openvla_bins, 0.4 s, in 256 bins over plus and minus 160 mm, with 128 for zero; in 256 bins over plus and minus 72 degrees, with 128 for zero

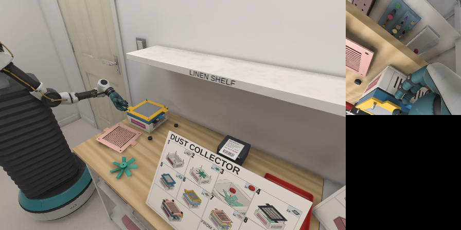R -304 -58 1097, 80 23 -55, 14 83 55, 14, tips 15 32 124, 24 62 126, 6 61 126, -10 40 66, -22 39 60. Base. Camera 647, -1 -83 -55

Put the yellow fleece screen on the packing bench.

136 131 124 126 130 125 39 128 128 128 128 128 128 128 128 128 128 128 128 128 128 128 128 128 128
